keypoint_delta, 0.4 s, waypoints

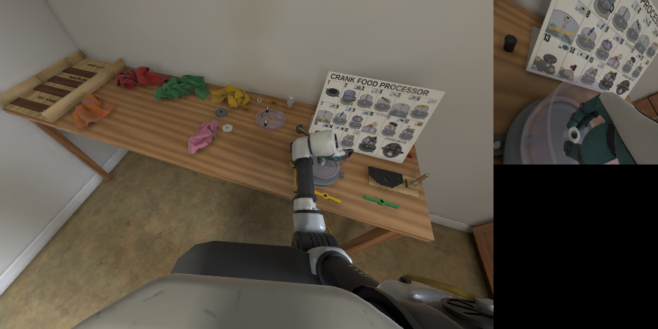R 309 626 445, 4 100 -3, 76 -1 64, 16, tips 15 31 124, 24 62 125, 6 62 125, -10 43 56, -22 42 51. Base. Head 4 56. Camera 687, 0 83 56, 100 0 0

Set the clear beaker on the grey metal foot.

R498509501515500507492500487t501511497i499495499m500495498r500500500l500500500 B500500500
